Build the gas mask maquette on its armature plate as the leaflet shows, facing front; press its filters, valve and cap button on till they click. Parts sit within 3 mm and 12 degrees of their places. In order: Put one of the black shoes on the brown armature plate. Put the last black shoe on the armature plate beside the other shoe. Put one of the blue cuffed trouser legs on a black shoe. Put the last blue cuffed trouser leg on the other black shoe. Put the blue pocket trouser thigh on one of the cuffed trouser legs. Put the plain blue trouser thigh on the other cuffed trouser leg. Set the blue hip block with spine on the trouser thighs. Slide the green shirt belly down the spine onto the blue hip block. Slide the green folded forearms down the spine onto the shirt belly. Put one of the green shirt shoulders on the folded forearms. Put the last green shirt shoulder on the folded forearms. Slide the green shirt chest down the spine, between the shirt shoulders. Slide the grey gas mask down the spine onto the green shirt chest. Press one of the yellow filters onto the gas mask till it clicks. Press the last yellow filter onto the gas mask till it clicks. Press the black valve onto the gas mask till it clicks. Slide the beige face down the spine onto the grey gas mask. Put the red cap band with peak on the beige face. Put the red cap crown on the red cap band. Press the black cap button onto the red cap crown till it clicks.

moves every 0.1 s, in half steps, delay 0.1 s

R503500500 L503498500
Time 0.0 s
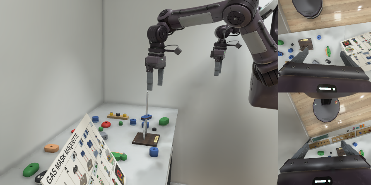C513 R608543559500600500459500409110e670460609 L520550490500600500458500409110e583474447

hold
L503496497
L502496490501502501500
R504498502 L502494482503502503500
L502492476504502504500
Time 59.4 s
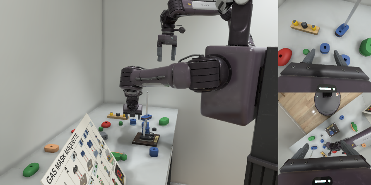C513 R538527556500600500433500426110e615461552 L495622598501574567600501498064e496540481

L505524520501492499500
L505528523500494500500
L502524523
L501520518500498500500
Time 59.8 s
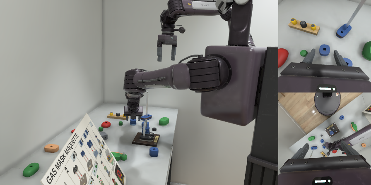C513 R538527556500600500433500426110e615461552 L496626601499574567600500502064e501544485

L501516513500498500460
L500508506500500500460
L501502499500500500460
L501498499
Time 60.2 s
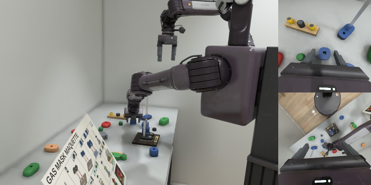C513 R538527556500600500433500426110e615461552 L496630605499574567600500502064e507547490

L501498499500500500460
L502498496500500500490
L502498496500500500490
L502498496500500500490
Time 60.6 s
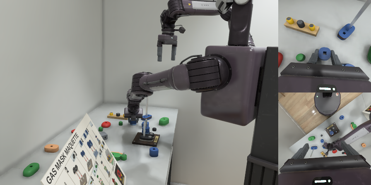C513 R538527556500600500433500426110e615461552 L496631605499574567600500502040e507547490

L502498496
hold
hold
hold
L502472490
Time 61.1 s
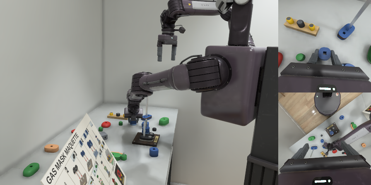C513 R538527556500600500433500426110e615461552 L496631605499574567600500502040e507547490

L502448479
L507434452e437466447
L514432424500502500500e425468419
L515428404500504500500e427462407
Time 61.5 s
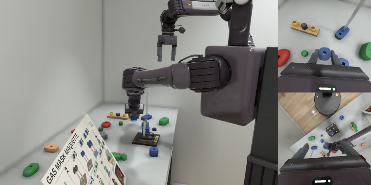C513 R538527557500600500433500426110e615461552 L497620598498574567600500502040e498541483

L517432394500504500500e437458403
L520438389500506500500
L521444388499506499500
L521450385499508499500
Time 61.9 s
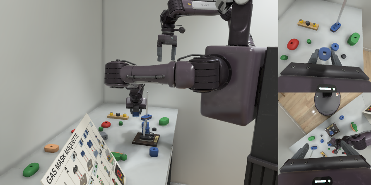C513 R538527556500600500433500426110e615461552 L500606575500574567600501499040e484533461

L521460382499512499500
L521470382499514499500
L523478386500514500500
L522486398500514500500
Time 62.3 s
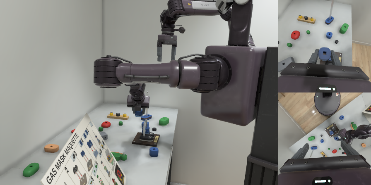C513 R538527556500600500433500426110e615461552 L505597550506574567600500491040e479528436

L520492410499514499500
L517496424499512499500
L515500440500510500500e513492444
L512508469500506500500e508498473
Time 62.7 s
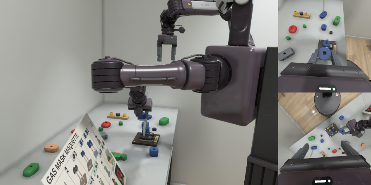C513 R538527556500600500433500426110e615461552 L508596531512574566598500482040e481527416

L510514493500504500500e500504500
L507512502e498506507
hold
hold
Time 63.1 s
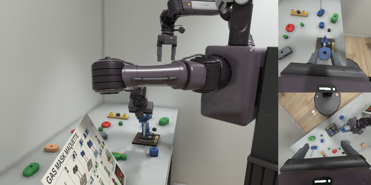C513 R538527556500600500433500426110e615461552 L510598529514574566598500479040e482527413

hold
L503498500
hold
L505500512
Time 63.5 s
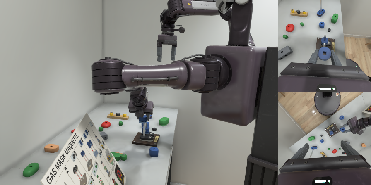C513 R538527556500600500433500426110e615461552 L510598529514574566598500479040e482527412

L509502530
L511504544
L512506551499500499500
L512510546
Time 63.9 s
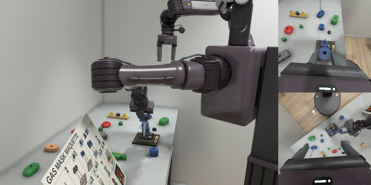C513 R538527556500600500433500426110e615461552 L511599536514574565598500479040e480528419

L510518532
L506520516
L504520504
L501514499
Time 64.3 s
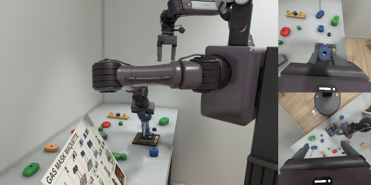C513 R538527556500600500433500426110e615461552 L513603542514574565598499479040e479529428

hold
hold
hold
hold
L503498500
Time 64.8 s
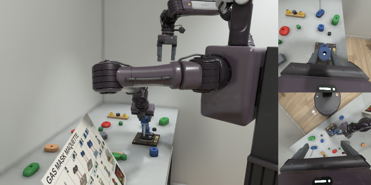C513 R538527556500600500433500426110e615461552 L512604542514574565598499479040e479530428

L504498502
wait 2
L504520502
L504542502
L504554502e501520516
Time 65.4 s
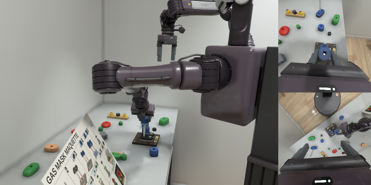C513 R538527556500600500433500426110e615461552 L512606542514575565598499479040e479531429

L504554502
L504548502
L504538502
L504528502
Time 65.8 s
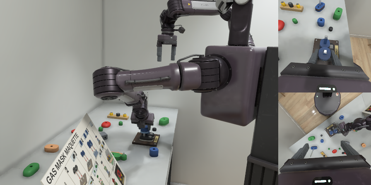C513 R538527556500600500433500426110e615461552 L512618542514574565598499479040e479536431

L504520502
L504510502
hold
hold
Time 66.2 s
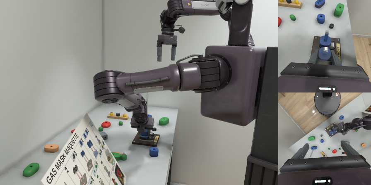C513 R538527556500600500433500426110e615461552 L512622542514574565598499479040e479538432

L503498500
hold
hold
hold
hold
L503498500
hold
hold
L503498500500500500511
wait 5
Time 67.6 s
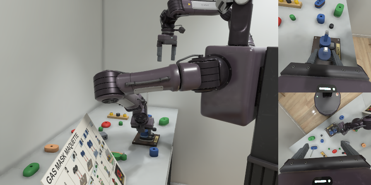C513 R538527556500600500433500426110e615461552 L513622542514574565598499479051e480538432

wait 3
R503502500500498500460 L502496496
R498520507500486500460 L499484484
R492540515500474500460 L494468473
R485560525500462500500 L483458455
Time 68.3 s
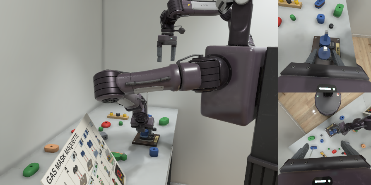C513 R537529557501600500437500423110e615461553 L512621541514574565598499479051e479537430

R482576530501452501466 L472454444
R480588535501444501500e475526529 L466458436
R479592539499438501500e468534533 L460462436
R477596540499436501500e460544540 L461466441
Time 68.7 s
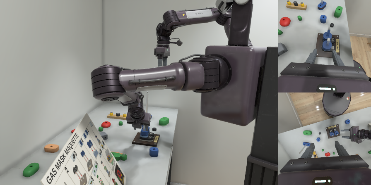C513 R533545563501600500467500406066e610466559 L506612529514574565598499479051e481532415

R477598543501438501500e457556545 L467472449
R477598543501438501500e457566548 L472478458
R477598543500436503500e459572547 L476480465
R477596543500436503500e459576541 L481484471
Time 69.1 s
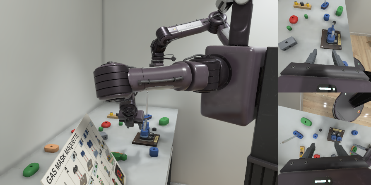C513 R527567572501600500515500401066e602478568 L498606518514574565598499479051e487529401

R477596540501438501500e458578531 L487486480
R477596540501438501500e458576522 L495492488
R477596540501438501500e458578517
R479590539501442501500e463580513
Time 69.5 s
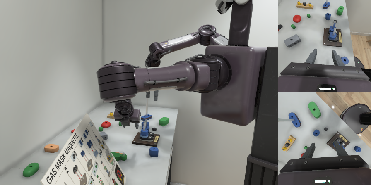C513 R522589581501600499559499419066e593494575 L495603513514574565598499479051e490528396

R482584536501446501500e464576506
R483574532501450501500e465566497
R486566526501458501500e470560495
R489558518501470501500e475556493
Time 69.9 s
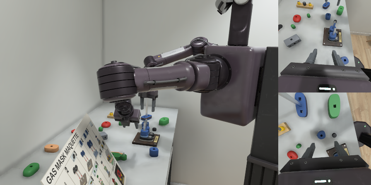C513 R517608589501600500587499451066e586510577 L495603513514574565598499479051e490528396

R494550514501480501500
R498540507501490501500
R501530501
R503516500
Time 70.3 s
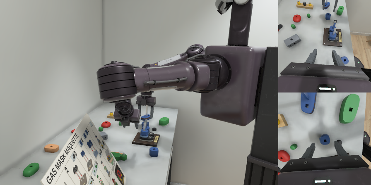C513 R515619592500600500594500466066e582519576 L495603513514574565598499479051e490528396

hold
hold
hold
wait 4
R504508499499490501500
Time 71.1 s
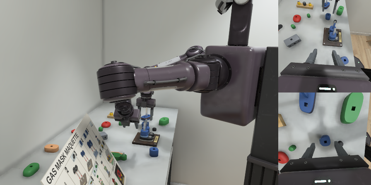C513 R515622592500600501594500466066e582520576 L495603513514574565598499479051e490528396

R506522497499484501500e497526500
R506534497500486500500e493538495
R506538500e487534495
R504534499500498500500e488526490
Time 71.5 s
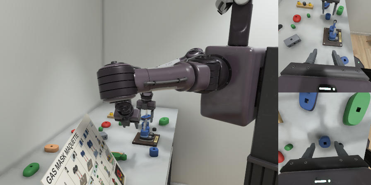C513 R515626592500600500597500474066e582524576 L495603513514574565598499479051e490528396

R504526499500498500460
R503514497500500500460
R504508499500500500460
hold
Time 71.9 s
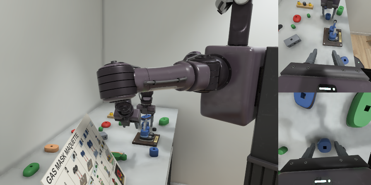C513 R515632592500600500597500475066e580528575 L495603513514574565598499479051e490528396

R503498500500500500460
R503498500500500500460
R503498500500500500490
R504498499499500501490
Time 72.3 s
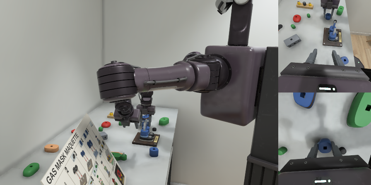C513 R515633592500600500597500476043e580528575 L495603513514574565598499479051e490528396

R504498499499500501490
hold
hold
hold
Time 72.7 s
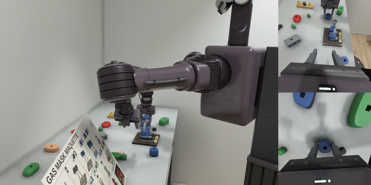C513 R515633592500600499597500476043e580528575 L495603513514574565598499479051e490528396

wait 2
R503474497501496501500
R503452494501486501500
R505450487500468500500
R505462482499450499500
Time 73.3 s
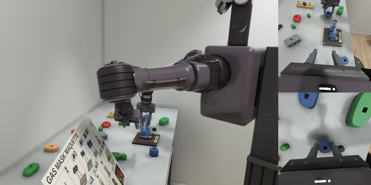C513 R515628592499600500598501480043e582525576 L495603513514574565598499479051e490528396

R505470479500440500500e501478499
R504474477500434500500e501478499
R505478476500432500500e499478496
R504478477500432500500e496488496
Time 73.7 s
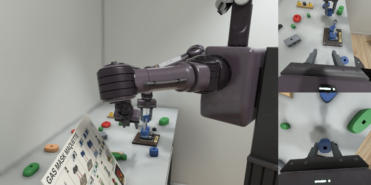C513 R516621587500600500597500524043e583518577 L495603513514574565598499479051e490528395

R505478476500432500500
R504476475500432500500
R504478475500432500500e499486496
R502478476499434501500e500490497
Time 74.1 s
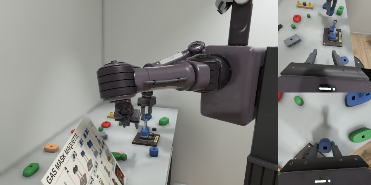C513 R516616582500600500572500569043e584513576 L495603513514574565598499479051e489528396

R504478477499434501500
R505478476500432500500
R505478476500432500500e497486494
R505478476500432500500e499488496
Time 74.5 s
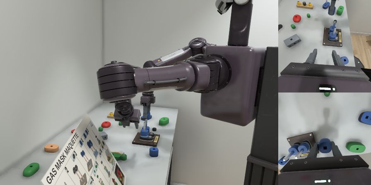C513 R516612577500600500529500596043e584508575 L495603513514574565598499479051e490528396

R505478476500432500500
R502478476500432500500
R504478477500432500500e499486493
R505476476500432500500e500488494
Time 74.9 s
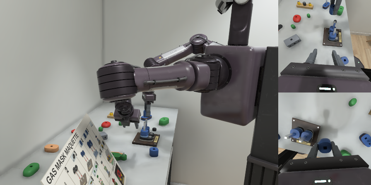C513 R516607571500600500477500597043e584504574 L495603513514574565598499479051e489528396

R505478476499434501500
R504478477499434501500
R504478477500434500500
R504480477500438500500e496488490
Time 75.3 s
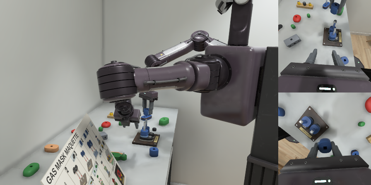C513 R516602566500600499432500573043e585499572 L495603513514574565598499479051e489528396

R502482479500444500500e497494494
R503484483500452500500
R503488483500460500500
R503494483500468500500
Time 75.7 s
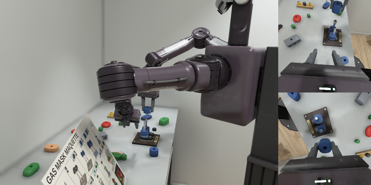C513 R517599562500600500407500538043e585496570 L495603513514574565598499479051e489528396

R502504482500478500500
R501512480500488500500
R501510486
hold
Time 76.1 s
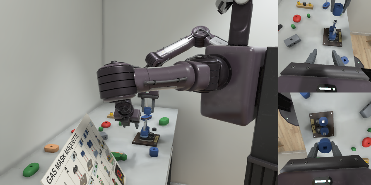C513 R516599558500600500402500521043e583495568 L495603513514574565598499479051e489528396

hold
L503498500
R503500497
R499504484501498501500
R498510472501496501500
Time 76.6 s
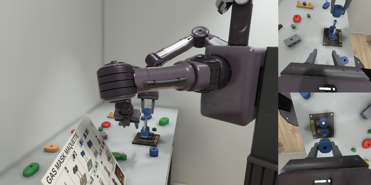C513 R516600557500600500402500521043e583495568 L495603513514574565598499479051e489528396

R500518473
R501524483
R500522494
R503518500
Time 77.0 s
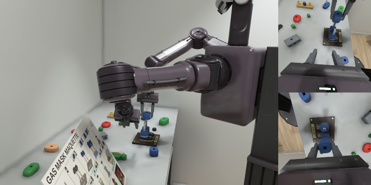C513 R515604552500600501402500519043e580497567 L495603513514574565598499479051e489528396

hold
R504502502
hold
hold
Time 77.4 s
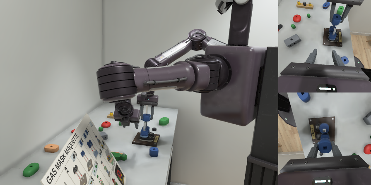C513 R515607552500600500402500519043e580499567 L495603513514574565598499479051e489528396

R504516502
R504534502
R504540502
R504534502
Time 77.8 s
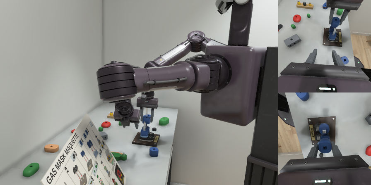C513 R515611552500600500402500519043e579501567 L495603513514574565598499479051e489528396

R504526502
R504518502e493522501
Re496514501
hold
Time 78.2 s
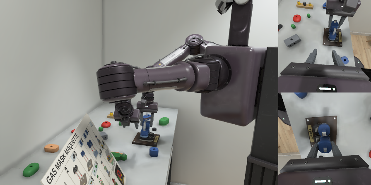C513 R515617552500600500402500519043e577505568 L495603513514574565598499479051e489528396

hold
hold
R504500502501500501510
hold
hold
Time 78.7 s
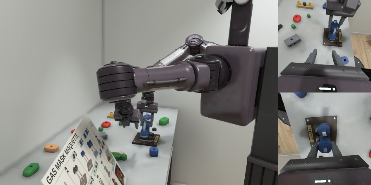C513 R515617552499600501402499519043e577505568 L495603513514574565598499479051e489528396

hold
hold
hold
hold
